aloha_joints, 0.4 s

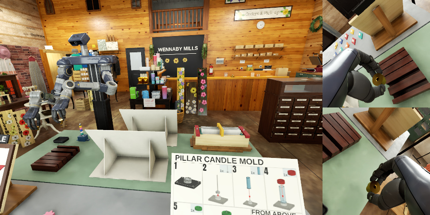R joints 12 38 -34 75 15 -70 9, 615 -102 1021, 1 0 -100, 97 24 1, 20, tips 15 28 124, 24 63 126, 6 63 125, -10 42 57, -22 42 51. L joints 27 66 -69 71 38 -69 40, 660 142 1096, 1 -2 -100, -100 -1 -1, 21, tips 15 -28 124, 24 -63 125, 7 -64 125, -10 -42 56, -22 -42 51. Torso joints 750. Base. Camera 1479 907 1446, -95 -12 -30, -11 99 -3
[0.467, 1.155, -1.211, 1.231, 0.655, -1.204, 0.695, 0.21, 0.015, -0.028, 0.124, 0.024, -0.063, 0.125, 0.007, -0.064, 0.125, -0.010, -0.042, 0.056, -0.022, -0.042, 0.051, 0.211, 0.660, -0.591, 1.315, 0.267, -1.216, 0.152, 0.21, 0.015, 0.028, 0.124, 0.024, 0.063, 0.126, 0.006, 0.063, 0.125, -0.010, 0.042, 0.057, -0.022, 0.042, 0.051, 0.750, 0.000, 0.000, 0.000]

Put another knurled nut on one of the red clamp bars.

[0.468, 1.155, -1.211, 1.233, 0.655, -1.205, 0.695, 0.06, 0.016, -0.036, 0.123, 0.023, -0.059, 0.124, 0.006, -0.060, 0.123, -0.010, -0.042, 0.056, -0.021, -0.041, 0.052, 0.128, 0.881, -0.525, 1.309, 0.235, -1.439, 0.314, 0.06, 0.017, 0.038, 0.122, 0.022, 0.057, 0.124, 0.006, 0.060, 0.124, -0.011, 0.042, 0.057, -0.021, 0.042, 0.051, 0.750, 0.000, 0.000, 0.000]
